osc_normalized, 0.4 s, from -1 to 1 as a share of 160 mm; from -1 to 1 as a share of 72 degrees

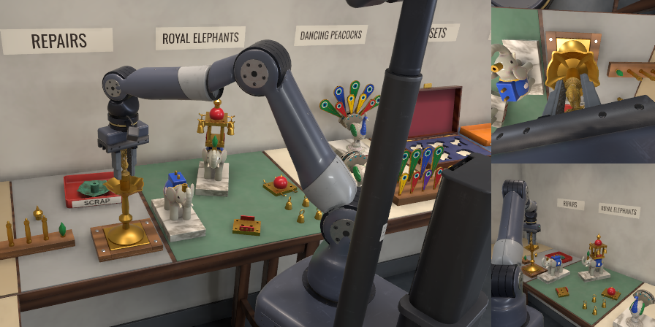R 563 228 206, 0 1 -100, 3 100 1, 27. Base. Camera -399 838 807, 61 -66 -45, -70 -71 8

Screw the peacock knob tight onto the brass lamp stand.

[0.000, -0.004, -0.001, 0.000, 0.001, -0.698, 0.66, 0.000, 0.000, 0.000]
